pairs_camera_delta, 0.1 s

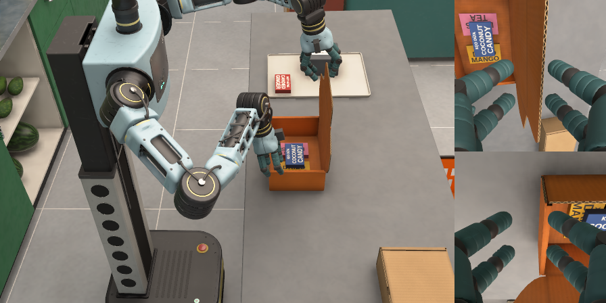R 130 39 1537, 29 71 64, 5 -68 73, 31, tips 19 -24 131, 19 24 131, -19 24 131, -19 -24 131. L 260 -220 1503, 28 70 65, 96 -17 -23, 29, tips 19 23 131, 19 -22 131, -19 -23 131, -19 23 131. Base. Camera 2070, -5 -73 -68

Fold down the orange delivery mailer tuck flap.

R: position x=+28 y=+25 z=+46 rotation rx=+0.3 ry=+2.4 rz=-2.5 grip=-1 thumb thumb_x=+0 thumb_y=+2 thumb_z=+0 index index_x=+0 index_y=-2 index_z=+0 middle middle_x=+0 middle_y=-2 middle_z=+0 ring ring_x=+0 ring_y=+2 ring_z=+0 | L: position x=+17 y=+23 z=+16 rotation rx=-0.2 ry=+0.3 rz=-0.3 grip=-2 thumb thumb_x=+0 thumb_y=-3 thumb_z=+0 index index_x=+0 index_y=+2 index_z=+0 middle middle_x=+0 middle_y=+3 middle_z=+0 ring ring_x=+0 ring_y=-2 ring_z=+0 | base forward=+0 left=+0 turn_left=+0.0
